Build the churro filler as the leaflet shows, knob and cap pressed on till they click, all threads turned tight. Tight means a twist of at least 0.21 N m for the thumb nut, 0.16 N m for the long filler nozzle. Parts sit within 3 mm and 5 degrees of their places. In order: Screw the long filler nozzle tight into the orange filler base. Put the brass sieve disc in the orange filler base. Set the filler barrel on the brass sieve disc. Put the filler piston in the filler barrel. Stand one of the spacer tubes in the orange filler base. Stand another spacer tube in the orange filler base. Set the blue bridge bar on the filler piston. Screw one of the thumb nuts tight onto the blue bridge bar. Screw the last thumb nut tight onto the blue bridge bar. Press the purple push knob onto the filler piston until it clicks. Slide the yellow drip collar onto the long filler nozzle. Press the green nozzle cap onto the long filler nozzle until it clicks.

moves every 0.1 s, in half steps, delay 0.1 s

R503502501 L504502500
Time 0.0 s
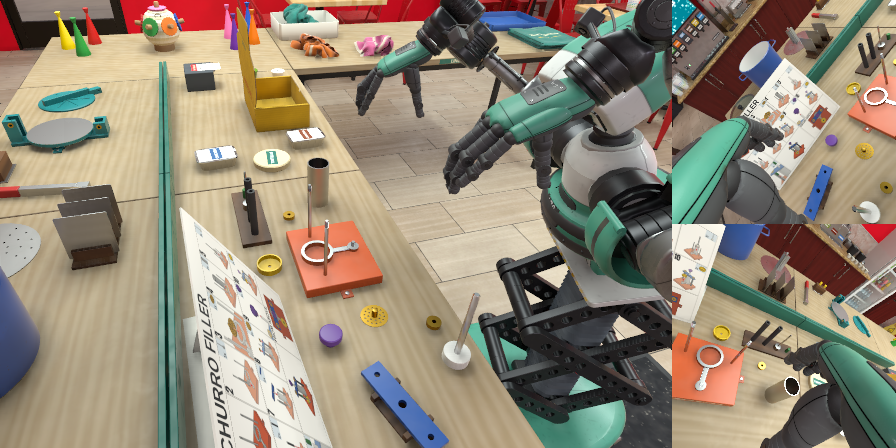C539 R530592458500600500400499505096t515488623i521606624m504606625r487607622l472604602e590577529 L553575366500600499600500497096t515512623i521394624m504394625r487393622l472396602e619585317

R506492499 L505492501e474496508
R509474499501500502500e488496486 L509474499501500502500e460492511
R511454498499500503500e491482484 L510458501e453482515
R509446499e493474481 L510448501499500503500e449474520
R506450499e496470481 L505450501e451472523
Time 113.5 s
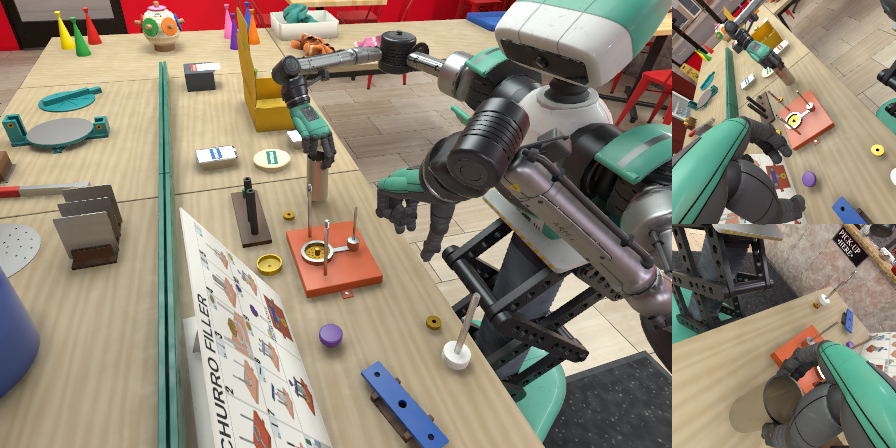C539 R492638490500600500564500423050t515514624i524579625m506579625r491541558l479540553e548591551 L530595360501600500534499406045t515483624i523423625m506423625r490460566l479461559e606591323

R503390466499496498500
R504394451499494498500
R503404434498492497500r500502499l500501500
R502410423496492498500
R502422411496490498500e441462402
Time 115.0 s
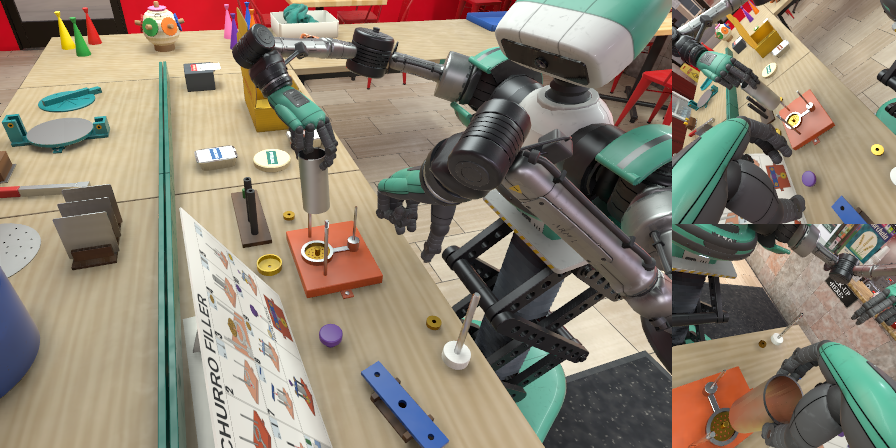C539 R491610433509599494579490439050t515514624i524579626m506579625r490543556l478542551e526580507 L530595360501600500534500406045t515483624i523423625m506423625r490460566l479461559e606591323

R505580501e492538474
R506558503e494530473
R506538503
R505524501
R504518502
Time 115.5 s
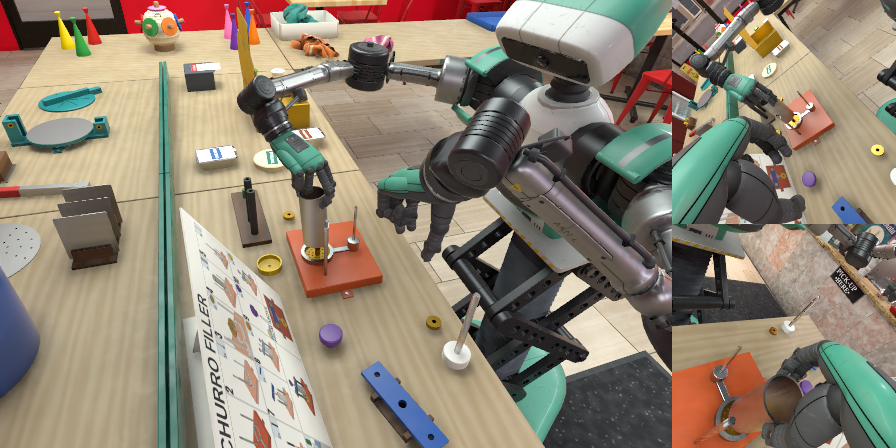C539 R491629432509599494579489439050t515514624i524579626m506579625r490543556l478542551e525587509 L530595360501600500534500406045t515483624i523423625m506423625r490460566l479461559e607591323

R504512502
R505510504
R506506503
hold
hold
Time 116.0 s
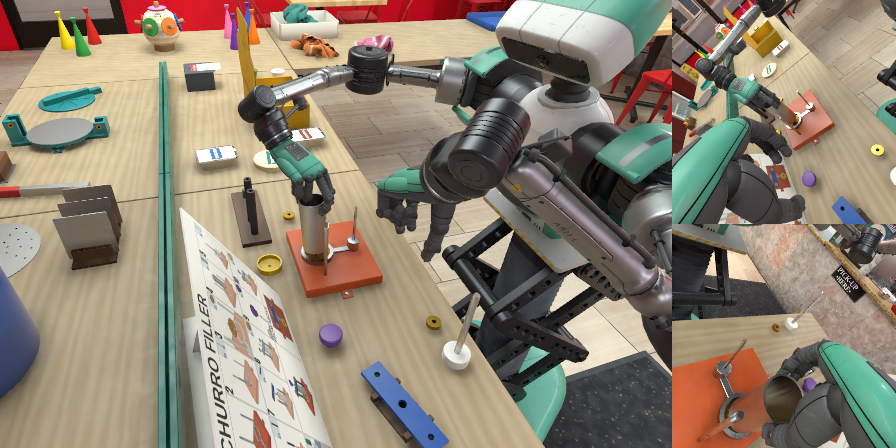C539 R491633432509599494579489439050t515514624i524579626m506579625r490543556l478542551e525589510 L530595360501600500534500406045t515483624i523423625m506423625r490460566l479461559e607591323

R508502502
R508504502
R510506501
R510506501
R510506501t502518497
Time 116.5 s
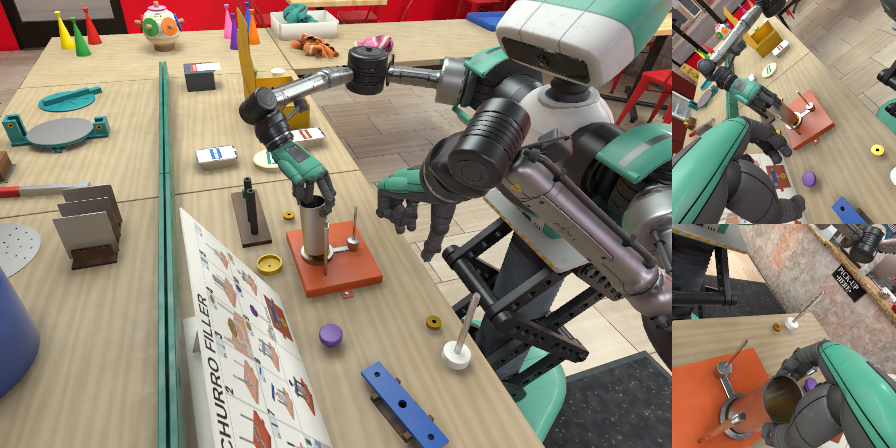C539 R492634432509599494579489439050t515514624i524579626m506579625r490543556l478542551e525589510 L530595360501600500534500406045t515483624i523423625m506423625r490460566l479461559e607591323

R507506500
R507506500
R505506501
R503502505
R501500506
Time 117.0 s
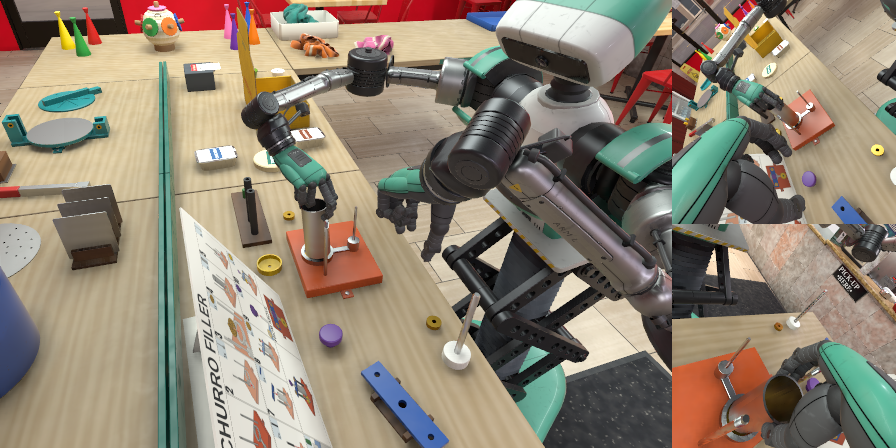C539 R493636432509599494579489439050t515514624i524579626m506579625r490543556l478542551e525590510 L530595360501600500534500406045t515483624i523423625m506423625r490460566l479461559e607591323

R503500505
R504502502
R507504500504500502500
R509504499505500504500
R513504495504500507500
